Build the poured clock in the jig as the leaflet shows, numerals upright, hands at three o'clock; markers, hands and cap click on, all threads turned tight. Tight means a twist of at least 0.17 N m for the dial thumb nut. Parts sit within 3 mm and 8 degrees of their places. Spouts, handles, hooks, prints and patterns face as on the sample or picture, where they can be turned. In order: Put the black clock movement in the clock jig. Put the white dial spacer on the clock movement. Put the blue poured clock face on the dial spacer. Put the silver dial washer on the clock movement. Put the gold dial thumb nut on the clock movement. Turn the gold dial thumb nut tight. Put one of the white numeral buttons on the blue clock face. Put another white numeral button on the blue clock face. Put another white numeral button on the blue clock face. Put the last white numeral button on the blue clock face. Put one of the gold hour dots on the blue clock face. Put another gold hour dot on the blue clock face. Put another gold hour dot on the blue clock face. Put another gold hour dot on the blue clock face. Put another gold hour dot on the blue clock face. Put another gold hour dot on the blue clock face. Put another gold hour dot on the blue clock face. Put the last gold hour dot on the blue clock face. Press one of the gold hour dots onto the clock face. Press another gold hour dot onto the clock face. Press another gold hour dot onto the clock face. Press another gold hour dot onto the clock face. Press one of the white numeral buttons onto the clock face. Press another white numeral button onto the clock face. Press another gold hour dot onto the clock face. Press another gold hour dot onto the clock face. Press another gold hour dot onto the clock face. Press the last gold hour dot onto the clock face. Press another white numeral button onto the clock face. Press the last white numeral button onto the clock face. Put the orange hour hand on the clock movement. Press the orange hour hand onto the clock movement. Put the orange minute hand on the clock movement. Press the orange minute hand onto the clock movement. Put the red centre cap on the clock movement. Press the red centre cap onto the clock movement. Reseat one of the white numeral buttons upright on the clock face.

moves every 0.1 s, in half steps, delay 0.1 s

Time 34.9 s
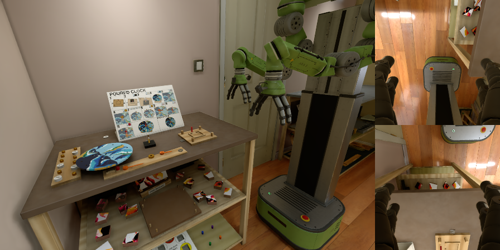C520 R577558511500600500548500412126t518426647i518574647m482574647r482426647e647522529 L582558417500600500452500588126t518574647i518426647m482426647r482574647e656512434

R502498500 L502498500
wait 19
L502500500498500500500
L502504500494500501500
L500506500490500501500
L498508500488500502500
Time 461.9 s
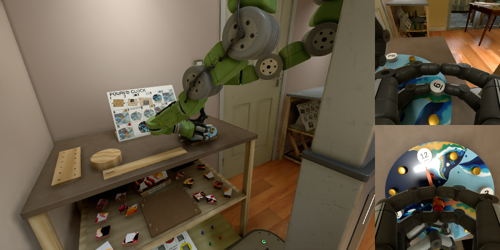C520 R506578461495600509596503527000t518493630i518506630m482508623r482493623e580509427 L522581439590530532533500406001t518511627i518494625m482484629r482517630e511516379

Lt500495497i500505496m500515491r500484491
Lt501485491i500520486m500525483r500474482
Lt501483489i500523483m500528479r500472479
Lt500490495i500515491m500528480
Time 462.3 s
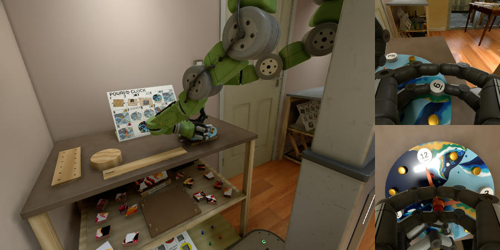C520 R506578461495600509596503527000t518493630i518506630m482508623r482493623e580509427 L522581439590530532533500406000t519508624i518495623m482484629r482517629e511516379

Lt499494498i500511493m500525483r500475483
Lt499497500i500507497m500520488r500480488
Lt500502501i500501499m500515492r500485492
Lt500506503i500496502m500509496r500491496
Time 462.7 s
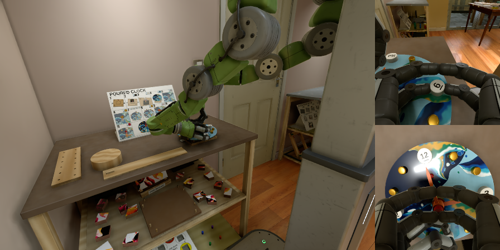C520 R506578461495600509596503527000t518493630i518506630m482508623r482493623e580509427 L522581439590530532533500406000t518507625i518496625m482484629r482517629e511516379

Lt500509504i500490504m500502499r500497499
Lm500503499
Lt500496497i500505496m500515492r500485491
Lt500485491i500519486m500525483r500474483
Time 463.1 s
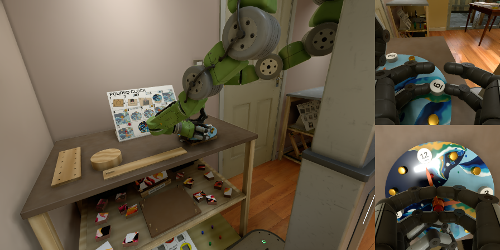C520 R506578461495600509596503527000t518493630i518506630m482508623r482493623e580509427 L522581438590530532533500406012t518516629i518488628m482483629r482517630e511516379

Lt500483489i500523483m500528480r500472480
Lt500490494i500515491
Lt500494498i500511493m500525483r500475483
Lt501498500i500506497m500520488r500479488
Lt501502501i500501499m500515492r500485492
Lt500506503i500495502m500509496r500491496
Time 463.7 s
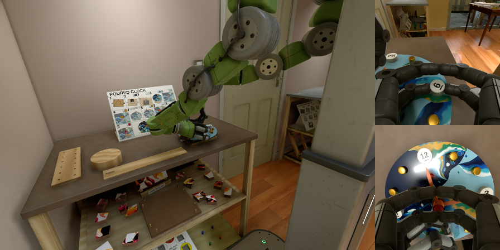C520 R506578461495600509596503527000t518493630i518506630m482508623r482493623e580509427 L522581439590530532533500406000t518508625i518496625m482484629r482517629e511516379

Lt500509504i500489504m500502499r500497499
Lt500506503i500490504m500503499
Lt500495497i500505496m500515491r500484491
Lt500485490i500520486m500525483r500474482
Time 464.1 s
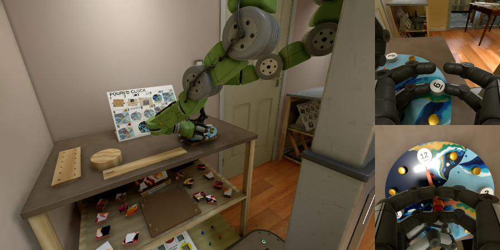C520 R506578461495600509596503527000t518493630i518506630m482508623r482493623e580509427 L522581438590530532533500406012t518516629i518488628m482483630r482517630e511516379

Lt500483489i500523483m500528479r500472479
Lt500490494i500515490
Lt500494498i500511493m500525483r500475483
Lt500498500i500506497m500520488r500480488
Lt500502501i500501499m500515492r500485492
Lt500506503i500495502m500509496r500491496
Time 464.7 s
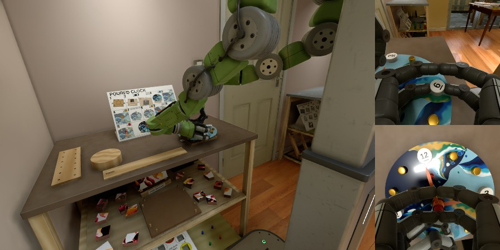C520 R506578461495600509596503527000t518493630i518506630m482508623r482493623e580509427 L522581439590530532533500406000t519508625i518496624m482484629r482517629e511516379

Lt500509504i500489504m500502499r500497499
Li500490505m500503499
Lt500496498i500505497m500515492r500485492
Lt500486491i500520486m500525483r500474483
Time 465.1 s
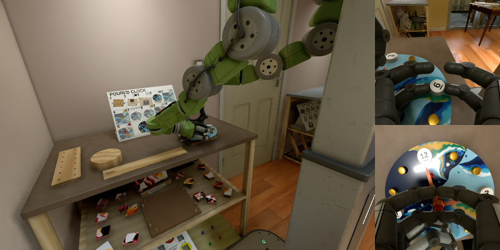C520 R506578461495600509596503527000t518493630i518506630m482508623r482493623e580509427 L522581438590530532533500406013t519516629i518487628m482483629r482517630e511516379

Lt500483489i500523482m500528479r500472479
Lt500489494i500515490
Lt500494499i500511494m500524484r500475484
Lt500498500i500505497m500520488r500480488
Lt500502501i500500499m500514492r500485492
L498498502t500506503i500495502m500508496r500491496
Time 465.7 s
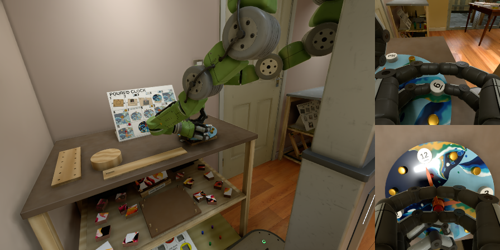C520 R506578461495600509596503527000t518493630i518506630m482508623r482493623e580509427 L522581439590530532533500406000t519508625i518496625m482484629r482517629e511516379

L501472504t500509504i500489504m500502499r500498499
L503450506t500504502i500494503m500507497r500493497e522488483
L503462504t500493496i500509494m500518489r500482489
Lt500480488i500525482m500528481r500472480
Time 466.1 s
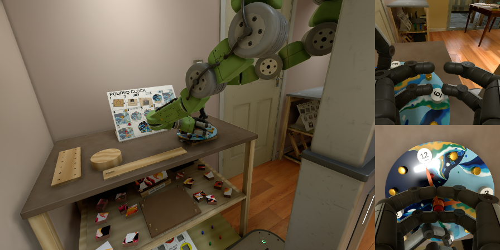C520 R506578461495600508596503527000t518493630i518506630m482508623r482493623e580509427 L522574439590530532533500406011t519515628i518488627m482487628r482512628e514514377

Lt500499503i500497504m500497504r500503504
Lt500503504i500497505m500498505r500501504
Lt499505505i500495505m500495505r500504505
Lt499504502i500496503m500497503r500503503
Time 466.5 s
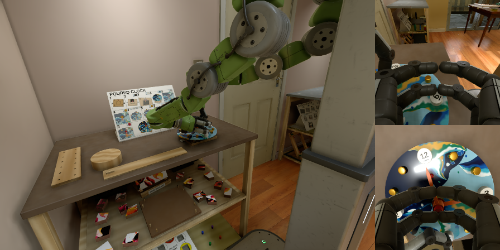C520 R506578461495600508596503527000t518493630i518506630m482508623r482493623e580509427 L522573439590530532533500406002t519510629i518492628m482492628r482508628e515514377

L497504505500498500500i500496502m500496502r500504502
L494508503500494500500t500506501i500492502m500493502r500508502
L494510501500492498500t500509501i500489501m500489501r500511501
L494512501500490498500t500509501i500489500m500489500r500511500
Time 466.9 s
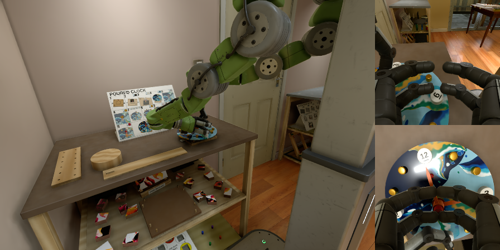C520 R506578461495600508596503527000t518493630i518506630m482508623r482493623e580509427 L522574439589530533535500406010t518514630i518488630m482488630r482512630e515514376

L494512503500490500500
L494512503500490500500t500503500i500496500
L494508503
hold
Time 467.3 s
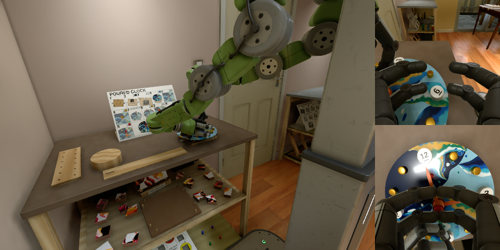C520 R506578461495600508596503527000t518493630i518506630m482508623r482493623e580509427 L521576439587529540542500409029t518523631i518478630m482477630r482522631e516516374

L496508503
L498518502
L498522502
L500522500
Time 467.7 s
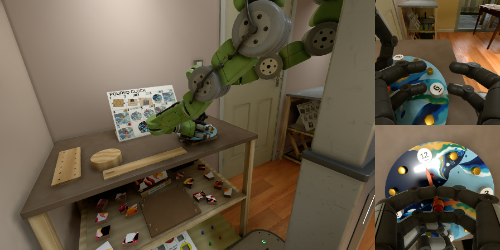C520 R506578461495600509596503527000t518493630i518506630m482508623r482493623e580509427 L521578438587529541542500409030t518523631i518477631m482477630r482523631e516516374

L500516498
L503510491
L504504489
L506504487
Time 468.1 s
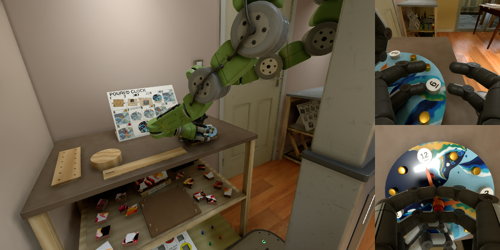C520 R506578461495600508596503527000t518493630i518506630m482508623r482493623e580509427 L522581437587529541542501409030t518523631i518477631m482475631r482523631e516517374

L505504491m500503500
hold
Lm500508499
Lm500509498
Lm500510498
L505504495m500511498
L508504489m500512497
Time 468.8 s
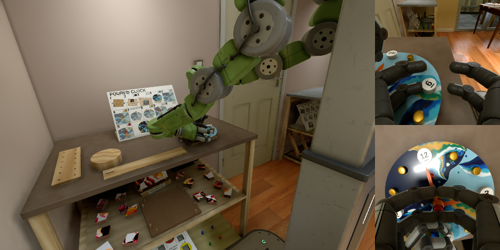C520 R506578461495600508596503527000t518493630i518506630m482508623r482493623e580509427 L522581436586529541542501409030t518524631i518477631m482471632r482523631e517517373

L510504484m500514497
L513506482498500498500m500516495
L514506484m500519494
Lm500522493
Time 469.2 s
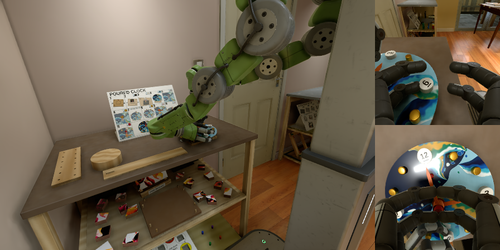C520 R506578461495600508596503527000t518493630i518506630m482508623r482493623e580509427 L522580434586530542543502410030t518523631i518477631m482466633r482523631e519517371

Lm500526492
Lm500528490
Lm500529489
L513502490m500531488
L512496488m500532487
L512494488m500534486
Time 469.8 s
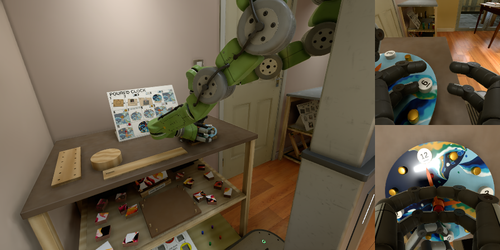C520 R506578461495600508596502527000t518493630i518506630m482508623r482494623e580509427 L523580434586530542543502410030t518523631i518477631m482466633r482523631e519517371

Lm500533485
Lm500534483
Lm500534482
Lm500534481
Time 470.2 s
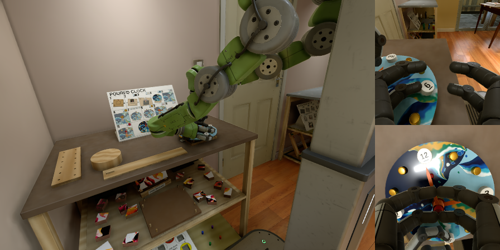C520 R506578461495600508596503527000t518493630i518506630m482508623r482493623e580509427 L523578434586530542543503410030t518523631i518477631m482469633r482523631e520517370

L509508491m500534481
L506508499m500534480
L503508504
L501508506
